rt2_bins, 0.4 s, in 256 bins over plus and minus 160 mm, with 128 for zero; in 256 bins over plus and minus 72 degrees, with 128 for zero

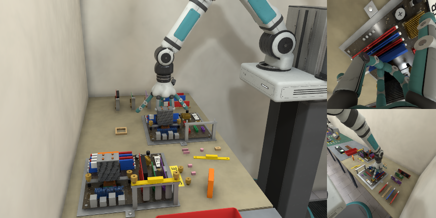R 550 8 847, 0 0 -100, 1 100 0, 0, tips 0 -6 133, 108 -35 133, 6 5 134, -6 5 134, -106 -34 135. Base. Camera 761 1121 1332, -17 -91 -38, -98 18 1

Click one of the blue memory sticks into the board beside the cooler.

0 127 128 120 128 128 128 255 128 128 128 125 129 130 128 129 128 128 128 128 127 128 128 128 128 128
